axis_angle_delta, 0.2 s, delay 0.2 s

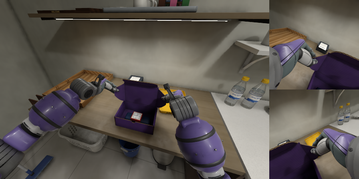R 538 -177 177, 66 38 -65, 52 -86 3, 0, tips 15 40 124, 20 53 125, 4 54 125, -12 54 122. L 626 81 176, 29 -70 -65, -94 -35 -3, 0, tips 15 -39 124, 20 -52 125, 4 -52 125, -13 -52 122. Base. Camera 106 -3 531, 82 -3 -57, -4 -100 0

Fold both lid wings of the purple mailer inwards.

right position: -0.8 1.9 0.0; rotation: 0.46 0.23 -0.86 16.6; thumb: 0.2 2.0 -0.8; index: 0.0 -1.0 -0.5; middle: 0.1 -0.4 -0.2; ring: 0.0 -0.5 -0.2
left position: -1.7 -1.1 -0.1; rotation: -0.23 0.49 0.84 16.8; thumb: 0.3 -2.0 -0.8; index: 0.0 1.0 -0.4; middle: 0.0 0.7 -0.4; ring: 0.1 0.3 -0.1
base: 0.0 0.0 0.0
